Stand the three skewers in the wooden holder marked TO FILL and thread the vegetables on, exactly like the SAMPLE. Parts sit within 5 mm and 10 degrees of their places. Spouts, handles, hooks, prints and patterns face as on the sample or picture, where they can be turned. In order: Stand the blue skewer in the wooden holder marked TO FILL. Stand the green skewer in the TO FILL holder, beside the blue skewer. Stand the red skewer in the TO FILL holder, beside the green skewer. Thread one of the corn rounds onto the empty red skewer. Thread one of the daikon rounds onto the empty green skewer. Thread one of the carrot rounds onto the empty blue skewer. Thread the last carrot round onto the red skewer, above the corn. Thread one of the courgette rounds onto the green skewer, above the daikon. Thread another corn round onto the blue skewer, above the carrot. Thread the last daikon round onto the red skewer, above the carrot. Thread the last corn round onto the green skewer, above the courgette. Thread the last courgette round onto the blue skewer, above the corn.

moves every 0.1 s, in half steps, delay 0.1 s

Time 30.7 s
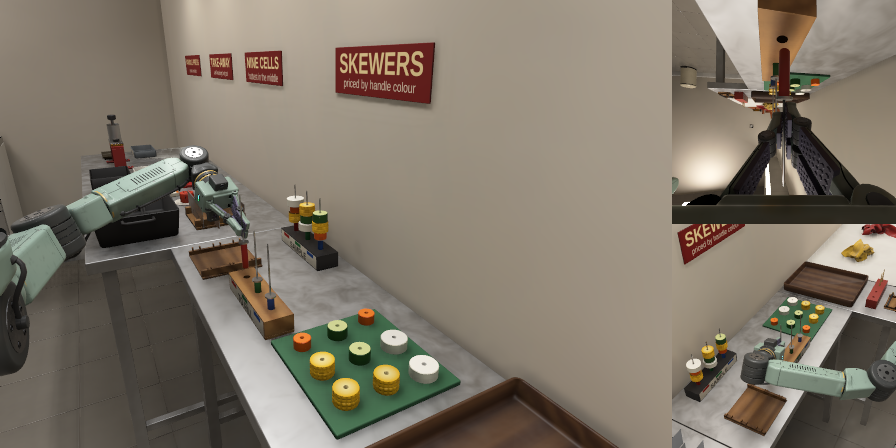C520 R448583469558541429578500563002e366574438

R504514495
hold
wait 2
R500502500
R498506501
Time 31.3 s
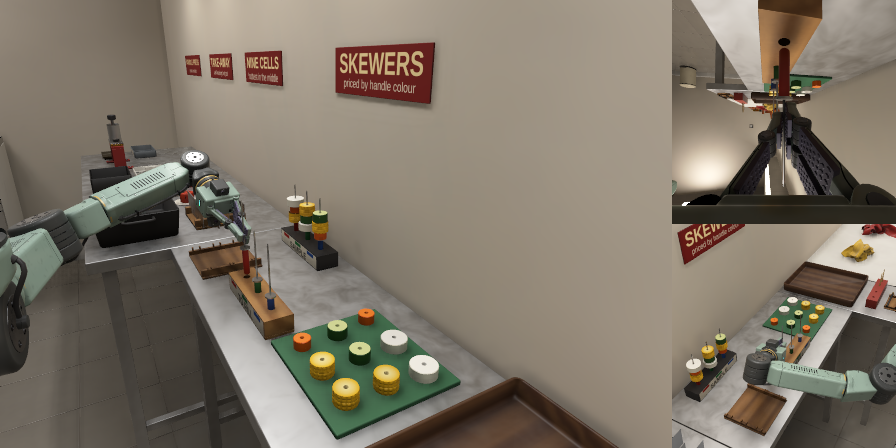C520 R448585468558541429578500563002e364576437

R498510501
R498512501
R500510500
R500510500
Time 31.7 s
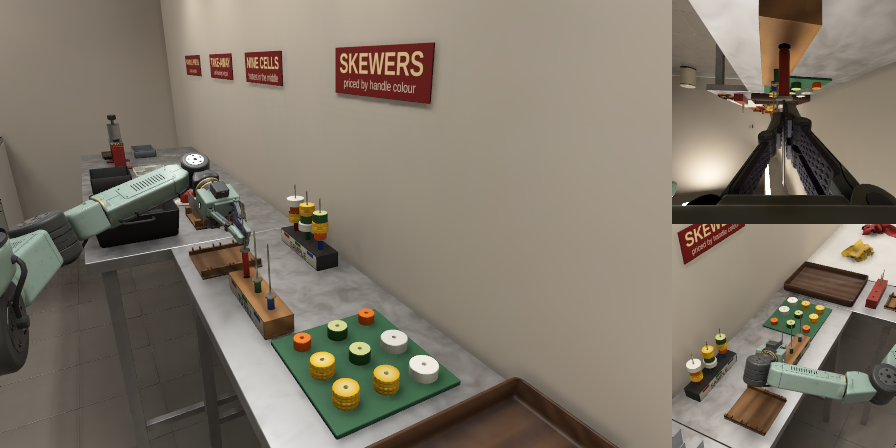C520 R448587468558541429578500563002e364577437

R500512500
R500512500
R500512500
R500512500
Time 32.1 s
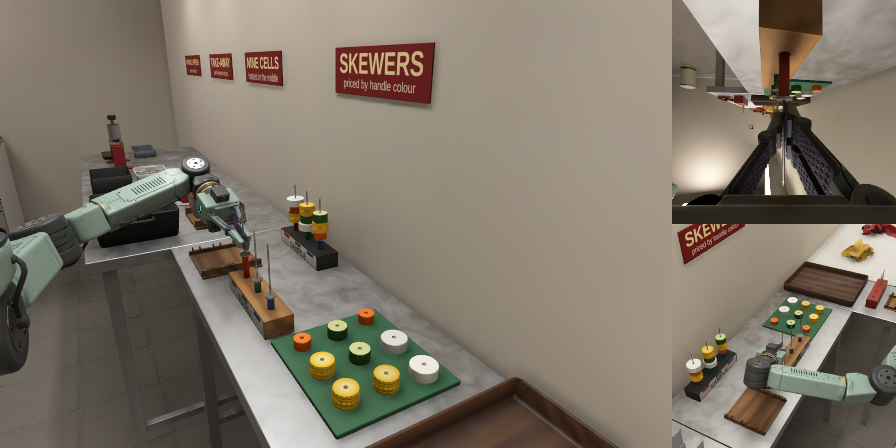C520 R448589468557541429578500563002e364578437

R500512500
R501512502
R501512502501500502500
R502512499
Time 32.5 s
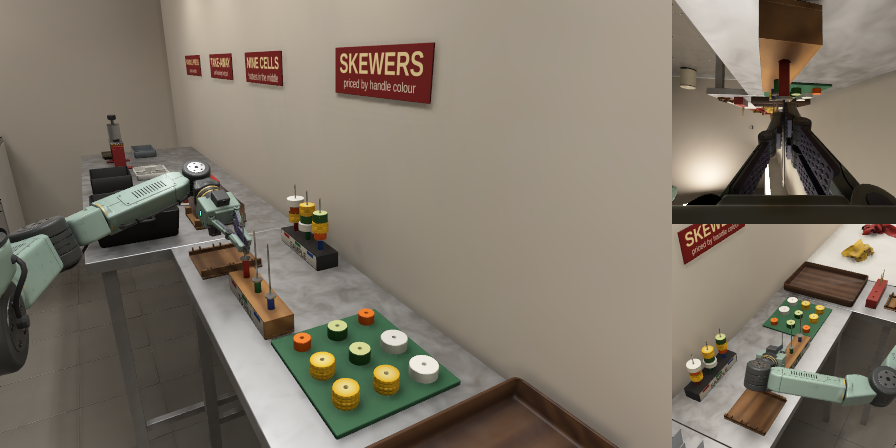C520 R448592468558541429578500563002e364579437

R502512499
R500512500
R500512500
R500510500
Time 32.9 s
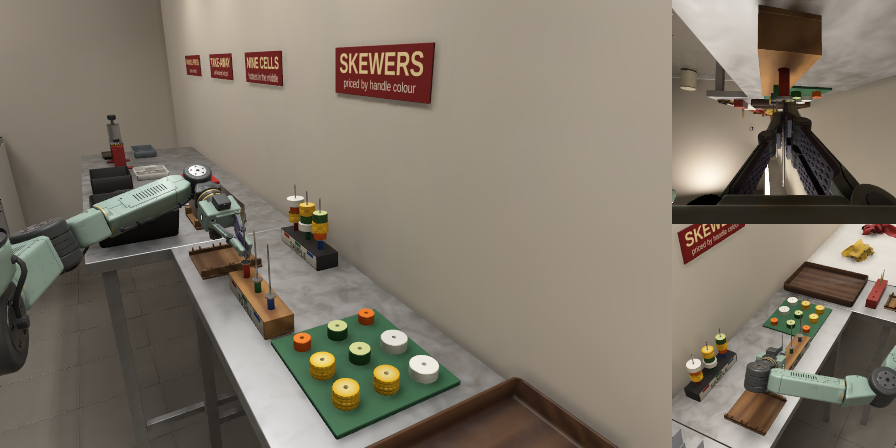C520 R449594468557542429578500563002e364580437

R500508500
R500506500
hold
hold
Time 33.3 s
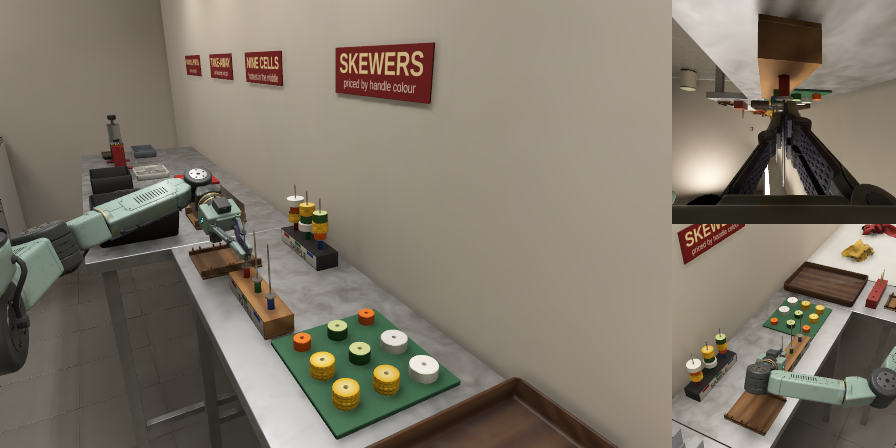C520 R449596468557542429578500563002e364581437

R500500500498500501540
R500500500498500501540
R500500500500500500540
R500500500500500500540
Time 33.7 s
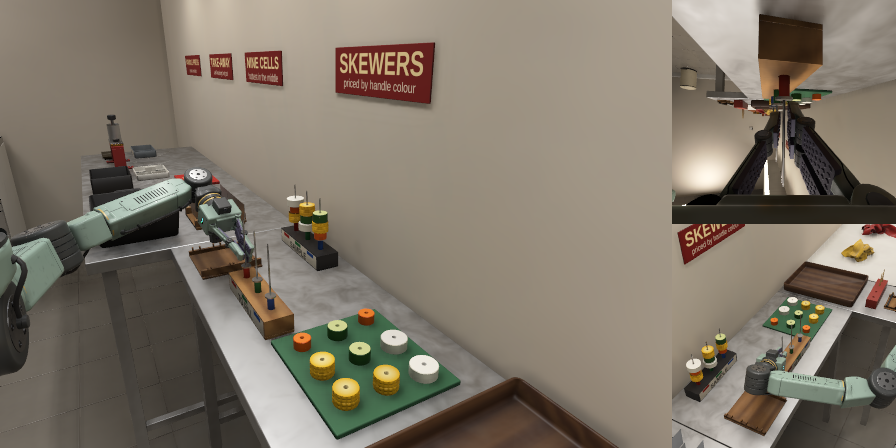C520 R449596468557541429578501563012e364581437

R500500500500500500538
hold
hold
hold
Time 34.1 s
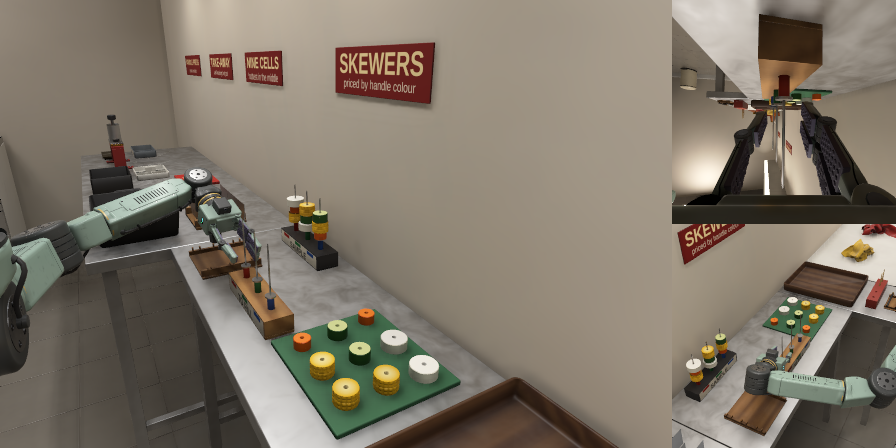C520 R449596468557541429578501563048e364581437

hold
hold
R498496504
R494488509
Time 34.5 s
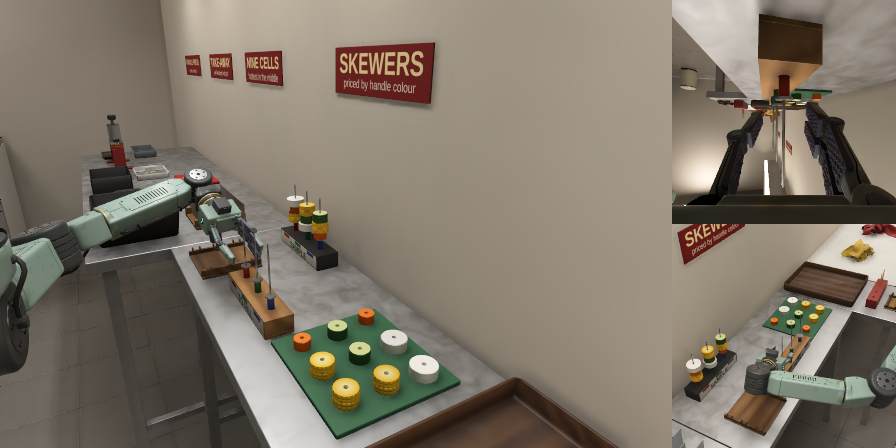C520 R448596469557541429578501563054e364581437

R488470515502500499500
R485444517503502498500
R488422511513506491500
R501408494532518476500
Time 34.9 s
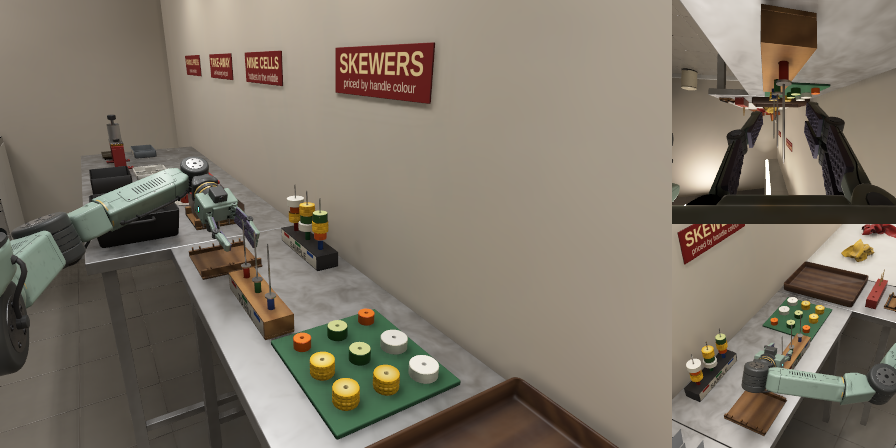C520 R446588472557542429578499562054e365578438

R513410477549530462500
R523428465562538453500
R527444458570544450500
R528456452570548450500
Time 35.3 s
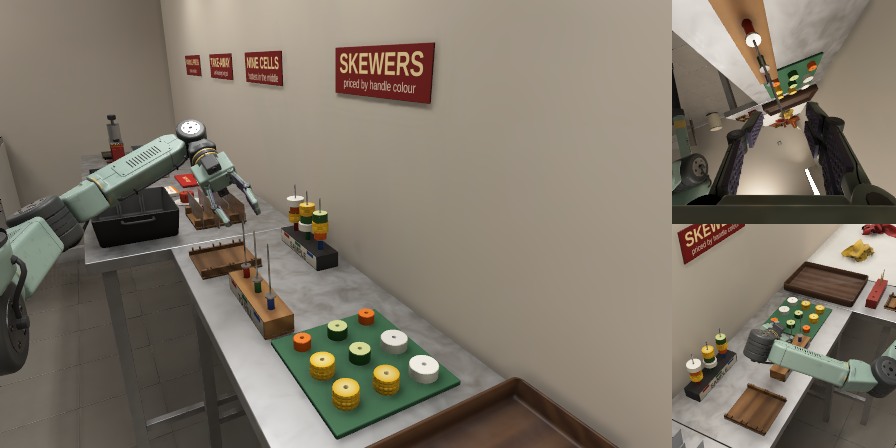C520 R449571466555552435583457535054e365570438

R533464449570554453500
R535474448568556454500e500488500
R537478444569560456500e504484502
R536484442567562457500
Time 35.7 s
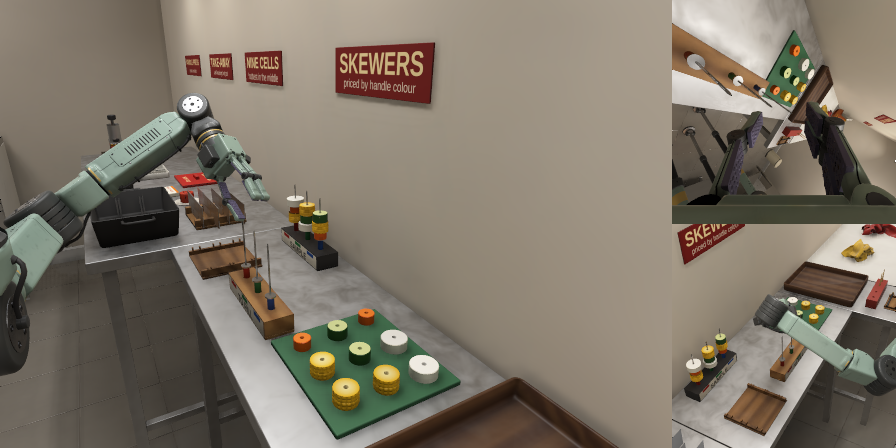C520 R456564456551565444565428475054e365568438

R539490440567566460500
R539498440565568464500e515490504
R537498441564570469500e518478505
R536502439562572470500e523488506
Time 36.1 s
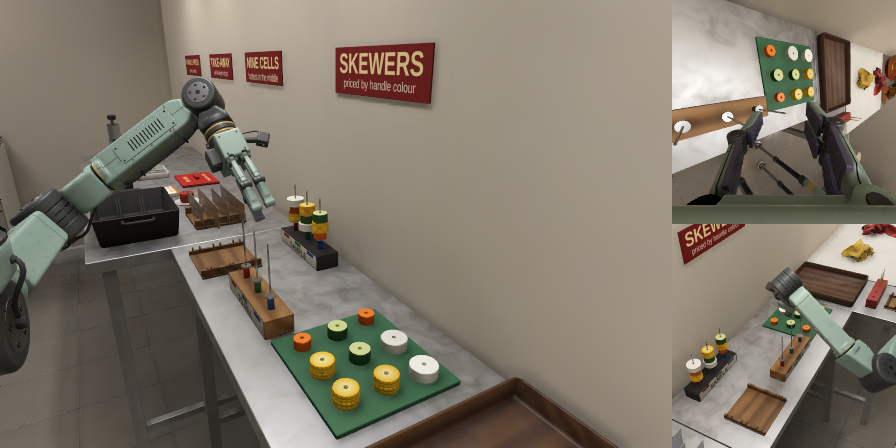C520 R465562442546578457514446417054e368566439

R539506440560576471500e536492510
R539514440559580477500e525478505
R537514441559582480500e531476506
R535520440555582482500
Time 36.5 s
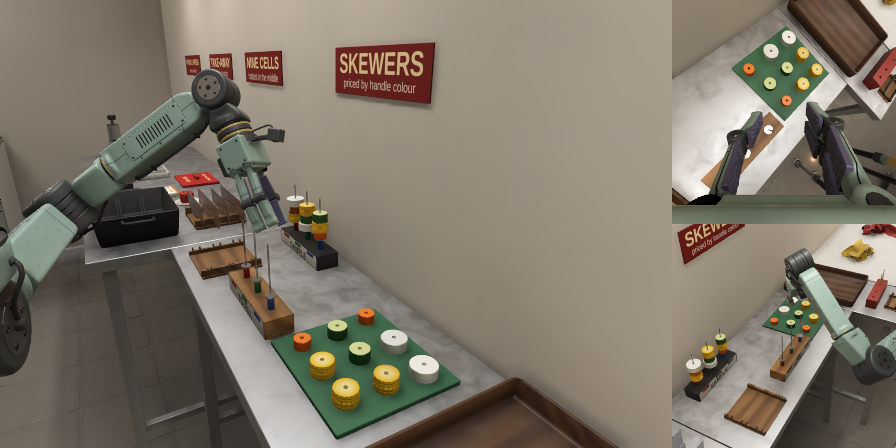C520 R472564431540586467464482409054e373563440

R536522442554584483500e541484506
R535528445553584489500e536468503
R535528445550588493500
R534532446548588496500
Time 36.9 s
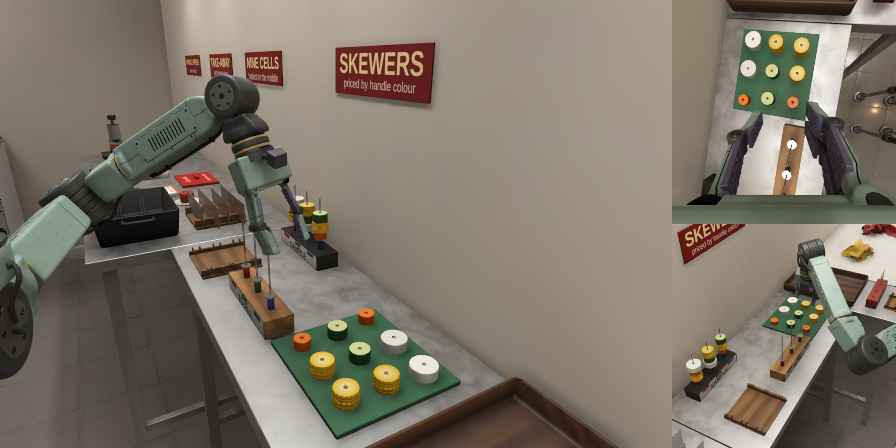C520 R479569419533592480418518446054e380559441

R533536449547590498500e546472500
R531540450544590501500e547466498
R530542451544592504500e558476497
R529548454539592508500e563486496
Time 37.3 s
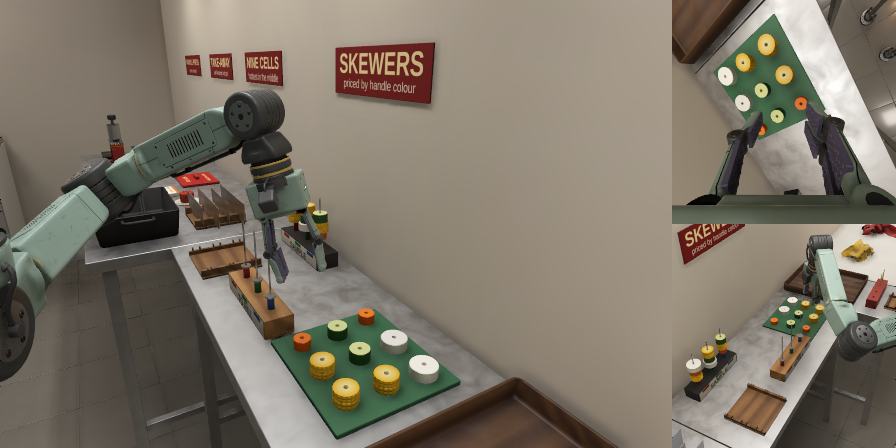C520 R486577408524597493404525513054e392554441

R527556458537592511500e554468490
R524566457533586514500e555474489
R522574461528572513500
R520578469517548508500
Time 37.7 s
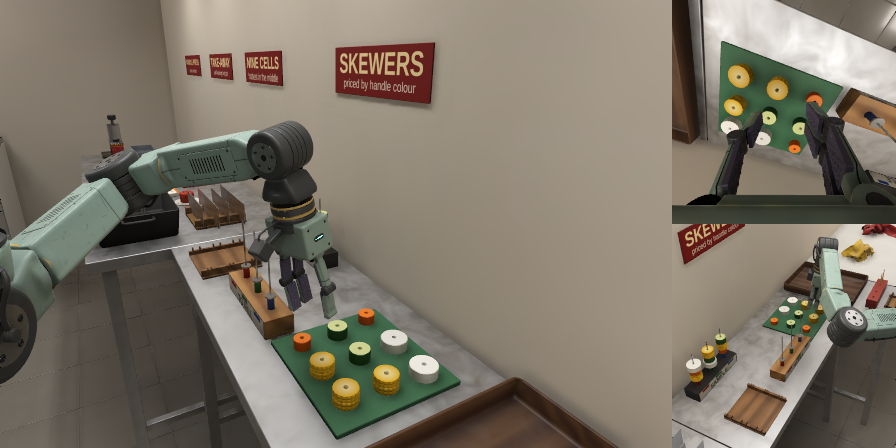C520 R491589399516599506431506572054e404549440

R514570481508524504500
R505550489
R501528497500502500500
R500514500
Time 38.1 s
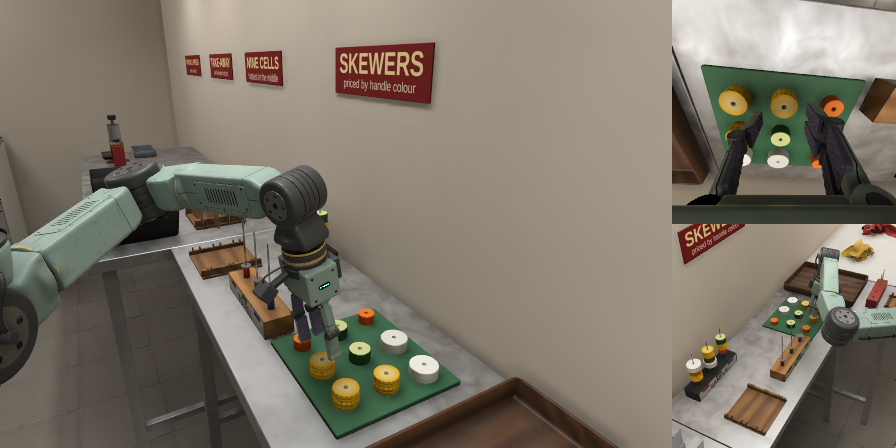C520 R494602395514599510444500583054e411553440

hold
hold
hold
R500504500
R498512501
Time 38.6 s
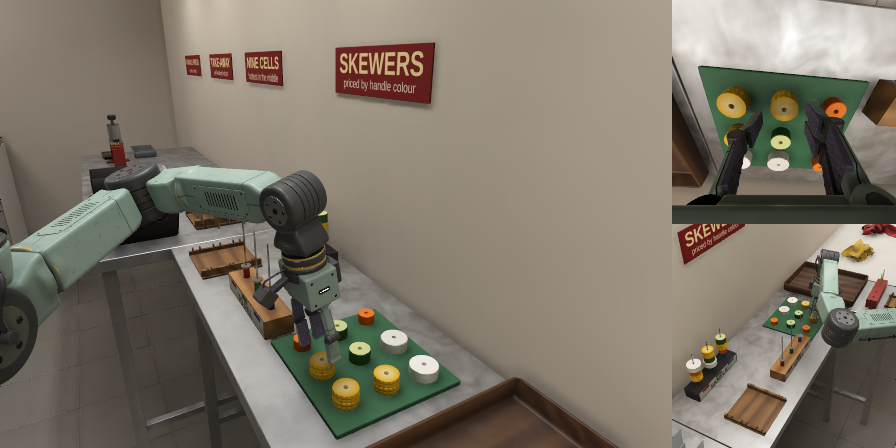C520 R494603396514599509444500583054e410554440

R498522501
R499530503
R501530502
R500526500
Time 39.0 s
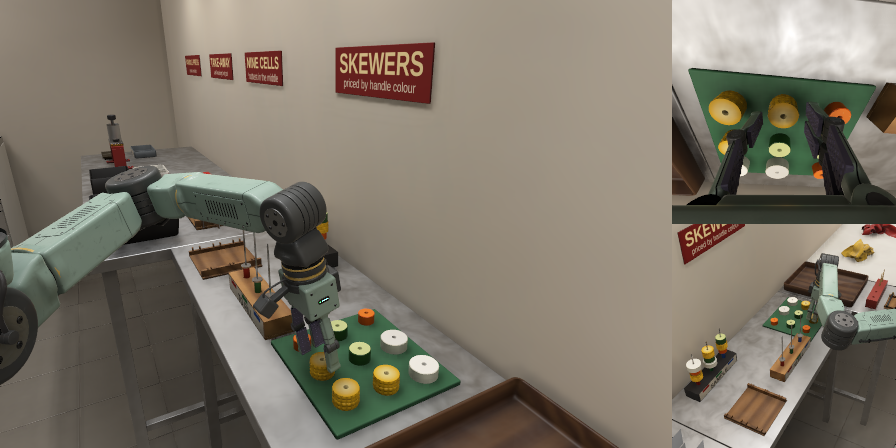C520 R493608396514599509444500583054e410556440

R499520498
R500512500
hold
R500502500
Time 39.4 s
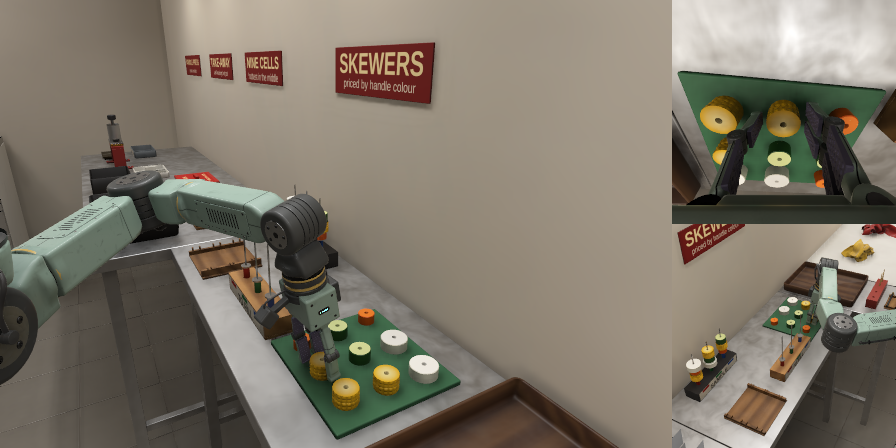C520 R493611396514599509444500583055e410558441

hold
hold
R500500500500500500478
hold
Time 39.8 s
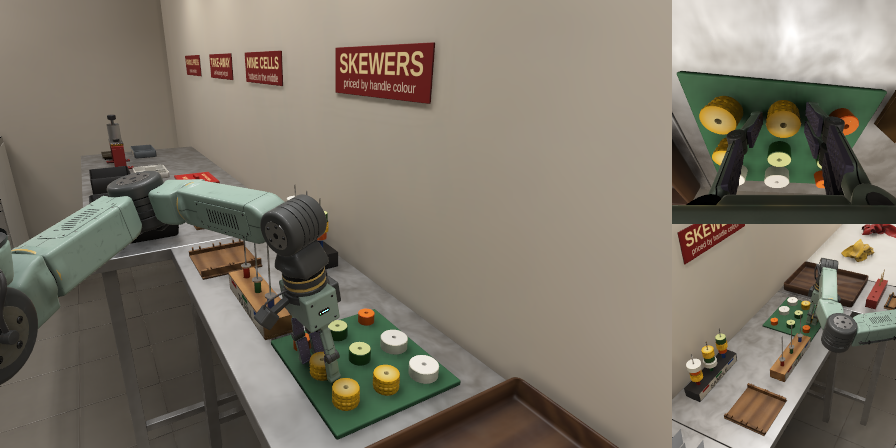C520 R493612396514599509444500583054e410558441

hold
hold
hold
hold
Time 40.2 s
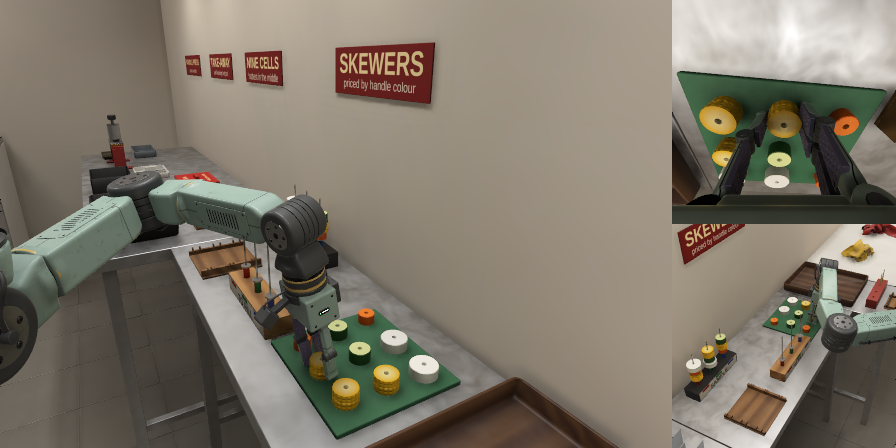C520 R493612396514599509444500583041e410558441

hold
R500500500500500500490
R500498500
R501488502
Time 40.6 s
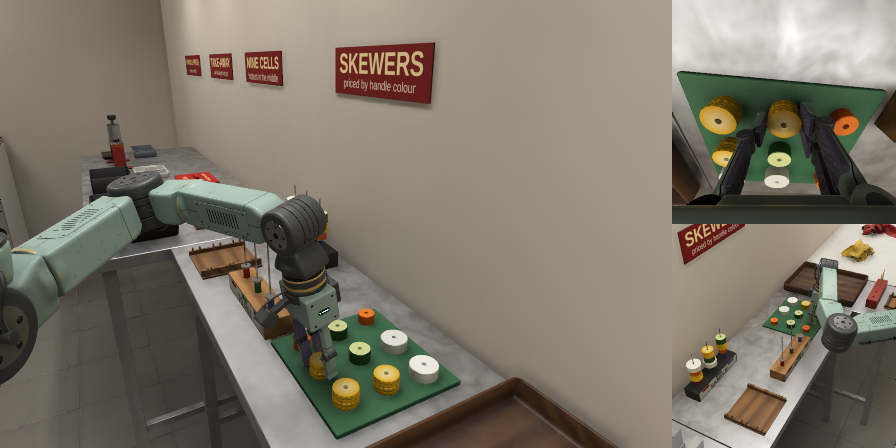C520 R493612396514599509444500583040e410558441

R499474506
R496452515
R491434530
R488422549
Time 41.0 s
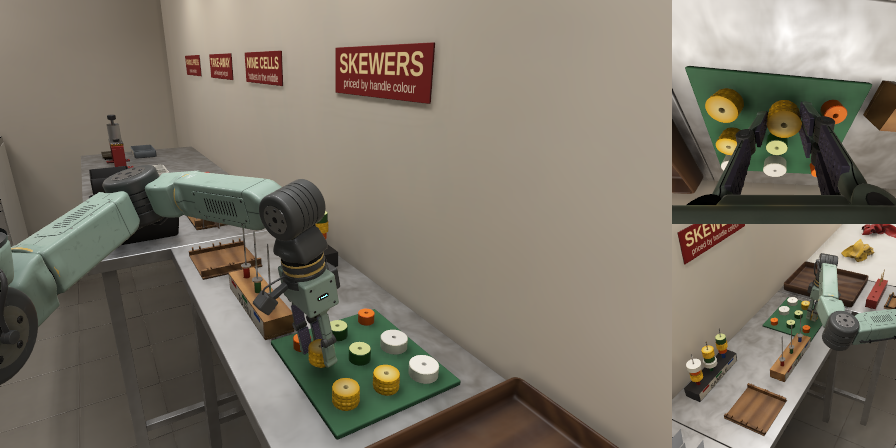C520 R493605398514599509444500583040e409556440

R481418566
R477420576
R474424583e446464495
R472432587e443454490
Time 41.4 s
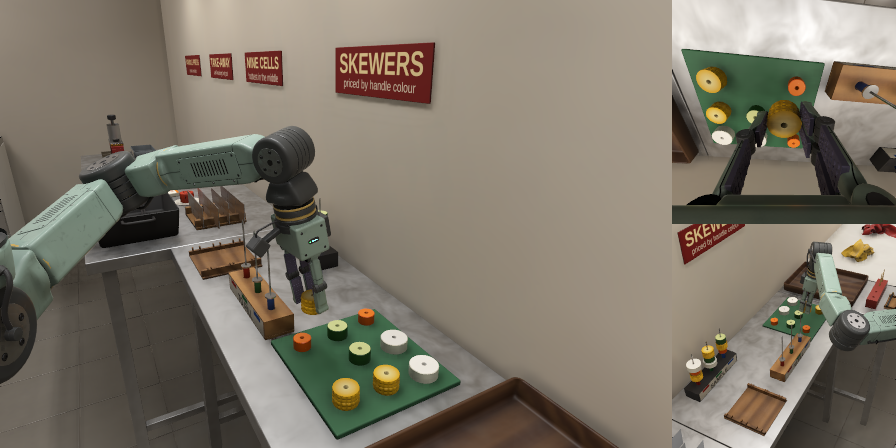C520 R489588412514599509444501583040e400550440

R468436589e447462490
R464442590
R462448591
R458452591
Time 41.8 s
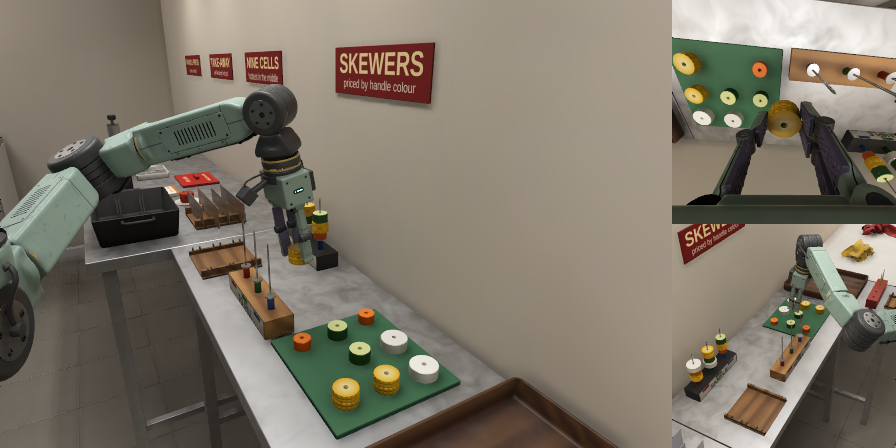C520 R482575430514599509444501583040e389543439

R452454593
R446462592
R439470589
R430480586e447488485
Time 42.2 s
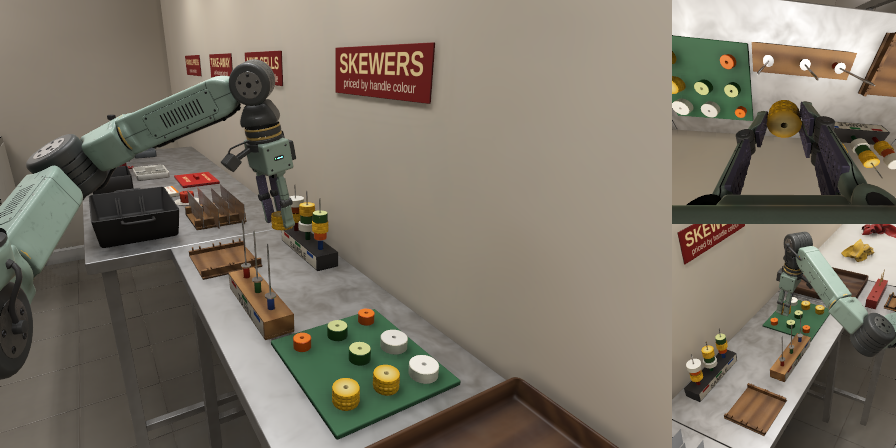C520 R472566449515599509444501583040e381543438

R421490580e435480479
R420504561e436492480
R427514542
R446518524
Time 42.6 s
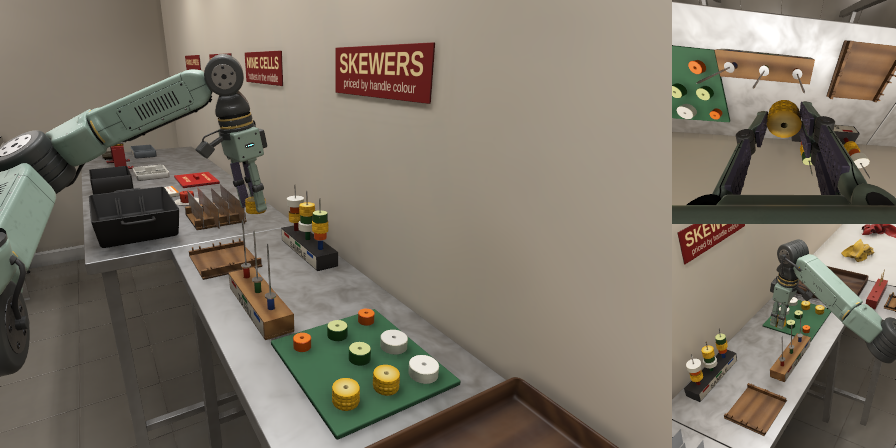C520 R456565464515598509444500583040e369541434

R469512511
R485508503
hold
hold
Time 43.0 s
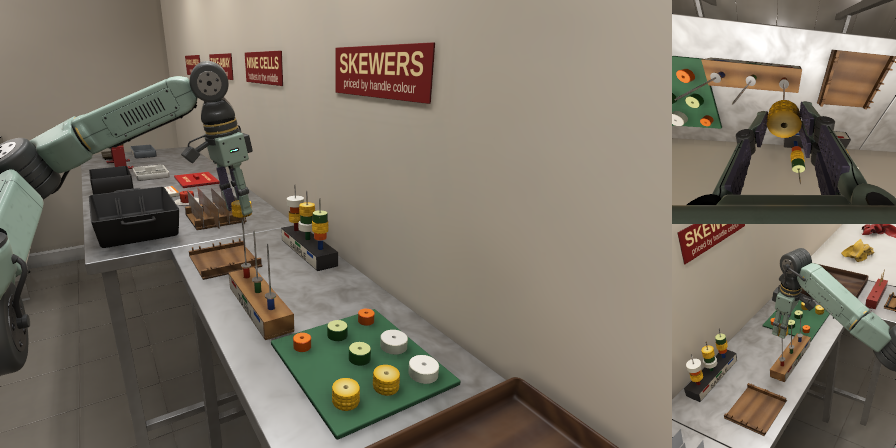C520 R450567466514598510444500583040e363544433

hold
R500504500
R499508498
R499514498
R500520500
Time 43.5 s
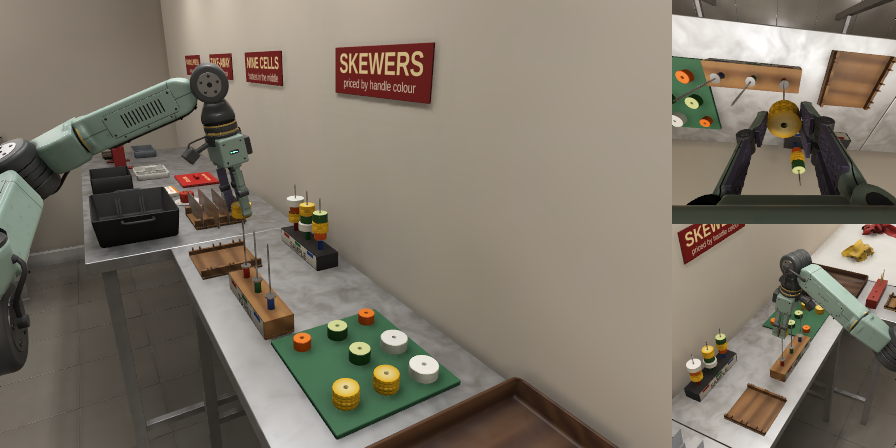C520 R450568466514599509444500583040e363544433

R500526500
R500530500
R500544500
R501562502
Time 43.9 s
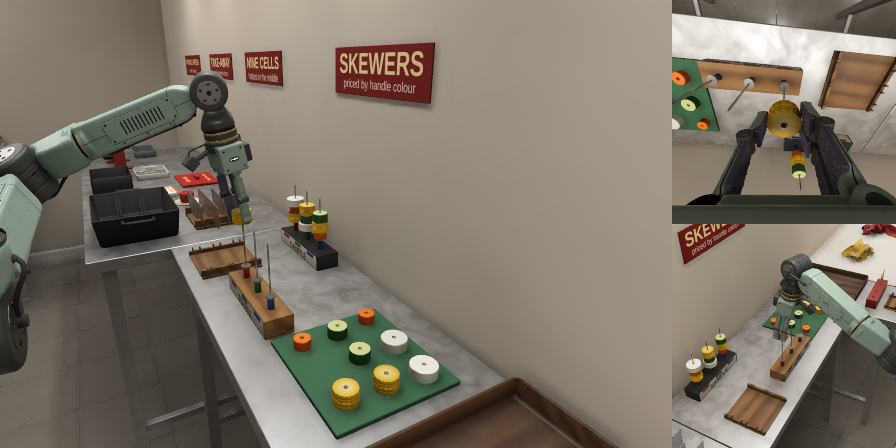C520 R449572466515598510444500583040e361546433

R501576502
R501580502
R500580500
R500580500
